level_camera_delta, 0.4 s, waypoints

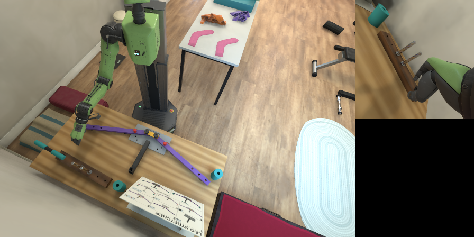R -557 1016 382, -37 92 -15, -6 -18 -98, 20, tips 15 22 124, 15 71 125, 6 43 74, -10 40 66. Base. Camera 1139, 5 88 48, 100 -5 0

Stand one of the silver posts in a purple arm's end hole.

R567448395507458523500t501500500i500500500m500500500r500500500 B500500500
